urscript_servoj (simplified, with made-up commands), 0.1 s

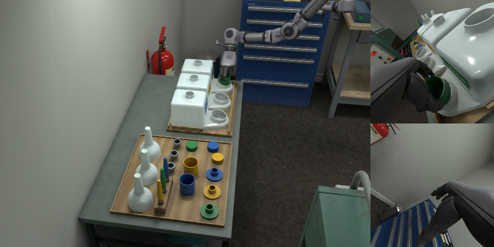R joints -47 32 135 137 30 -135, 309 -300 235, 56 -32 -77, 83 26 49, 96, tips 15 -12 123, 26 105 124, 5 106 125, -16 106 122, -40 102 103. L joints 24 14 50 -23 -87 112, 459 509 112, 0 0 -100, 41 -91 0, 59, tips 15 -10 124, 24 -84 126, 5 -84 125, -12 -42 56, -28 -39 51. Torso joints 695. Base. Camera -501 2029 1234, 49 -60 -63, -78 -63 -1
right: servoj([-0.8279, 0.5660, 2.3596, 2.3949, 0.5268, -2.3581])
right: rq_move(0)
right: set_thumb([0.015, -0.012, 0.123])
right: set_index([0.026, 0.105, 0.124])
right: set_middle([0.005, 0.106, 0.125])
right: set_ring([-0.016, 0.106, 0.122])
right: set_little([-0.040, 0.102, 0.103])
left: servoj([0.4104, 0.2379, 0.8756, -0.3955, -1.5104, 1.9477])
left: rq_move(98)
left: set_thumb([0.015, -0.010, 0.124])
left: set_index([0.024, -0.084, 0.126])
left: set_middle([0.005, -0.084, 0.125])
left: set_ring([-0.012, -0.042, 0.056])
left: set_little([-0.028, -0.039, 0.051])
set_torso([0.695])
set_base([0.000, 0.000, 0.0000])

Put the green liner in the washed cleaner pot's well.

left: servoj([0.4331, 0.2297, 0.7839, -0.4090, -1.4450, 1.9785])
left: rq_move(137)
left: set_thumb([0.016, -0.023, 0.123])
left: set_index([0.024, -0.078, 0.125])
left: set_middle([0.005, -0.077, 0.124])
left: set_ring([-0.012, -0.042, 0.057])
left: set_little([-0.027, -0.039, 0.052])
